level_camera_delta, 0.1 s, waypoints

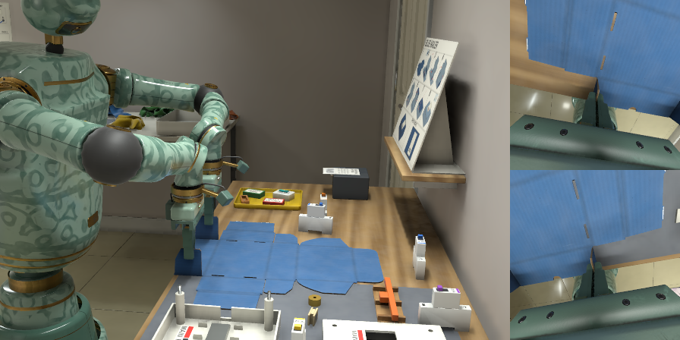R -137 477 1133, 0 100 3, -11 3 -99, 2. L -111 478 1343, 0 100 -3, -11 -3 -99, 2. Base. Camera 533, 0 25 97, 100 -1 0

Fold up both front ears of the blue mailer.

R500500501501500499518 L499500498499500501518 B500500500
